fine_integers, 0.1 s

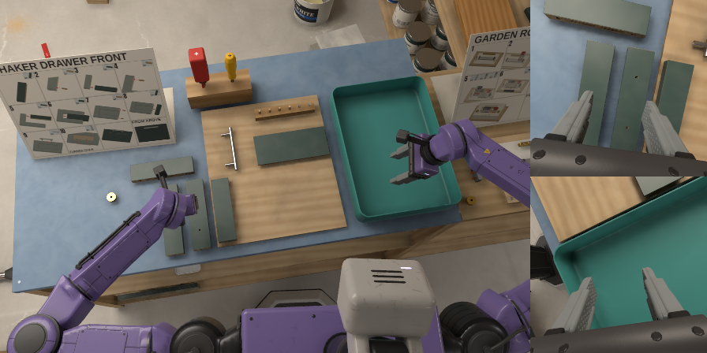R 473 -224 1004, 5 37 -93, 99 -14 0, 60. L 407 335 962, 30 4 -95, 13 -99 0, 63. Base. Camera 86 125 2066, 33 -1 -94, -4 -100 0
47273,-22439,100373,-21592,-18815,-4174,6000,40715,33544,96173,-30817,-1957,-4807,6334,0,0,0

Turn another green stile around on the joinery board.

47393,-22497,100303,-21583,-18799,-4168,6000,41394,25957,96213,-31299,-1850,-1247,6334,1,-1,-3
